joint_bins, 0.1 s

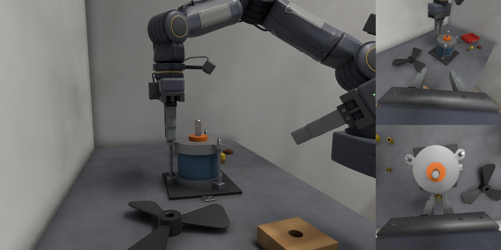R joints 24 47 30 72 -45 71 -151, 572 -296 123, 0 1 -100, 24 97 1, 18. L joints 22 43 41 123 -42 -7 -23, 443 -36 157, 35 -77 -53, -91 -41 0, 56. Torso joints 486. Base. Camera 790 266 235, -42 -90 -15, -91 42 -1

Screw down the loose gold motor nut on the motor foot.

126 127 124 128 131 127 149 0 128 128 128 128 128 128 128 129 128 128 128 128
